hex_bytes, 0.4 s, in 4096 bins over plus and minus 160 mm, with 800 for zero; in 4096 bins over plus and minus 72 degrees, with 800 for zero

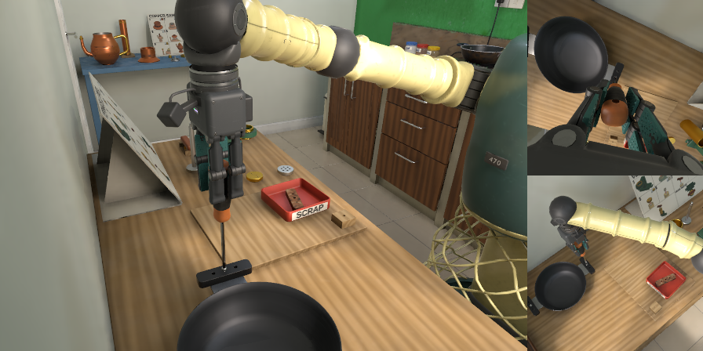R -64 281 514, 0 100 1, -49 -1 87, 31. Base. Camera 531, 0 46 89, 100 0 0

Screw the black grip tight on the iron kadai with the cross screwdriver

8107FA8027F97FFC7BCFE800800800
